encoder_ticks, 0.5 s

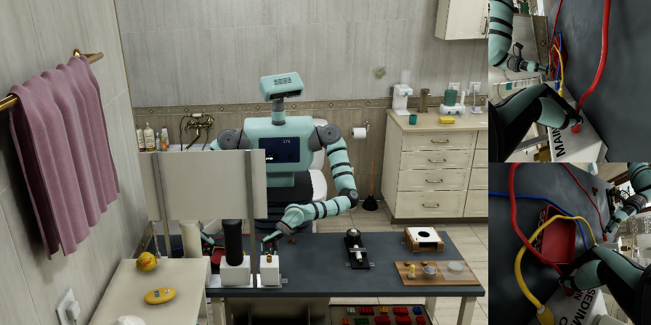R joints 31 44 -13 86 98 -96 -59, 520 -313 46, 41 -18 -89, -9 97 -24, 0, tips 16 34 105, 16 49 106, 6 37 53. L joints 47 21 -53 89 48 -50 -30, 523 -56 45, 69 -5 -72, 7 100 0, 0, tips 17 -30 106, 14 -45 106, 6 -37 57. Torso joints 303. Base. Camera 1913 -22 1089, -91 -7 -41, -6 100 -5
2405,2549,1897,3023,3166,954,1372,0,16,34,105,16,49,106,6,37,53,2587,2285,1449,3060,2596,1478,1710,0,17,-30,106,14,-45,106,6,-37,57,303,0,0,2048

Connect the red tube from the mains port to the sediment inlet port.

2449,2525,1887,2951,3147,963,1350,0,15,52,97,17,30,98,6,38,53,2600,2281,1446,3026,2606,1501,1688,0,14,-51,98,17,-26,98,6,-37,54,303,0,0,2048
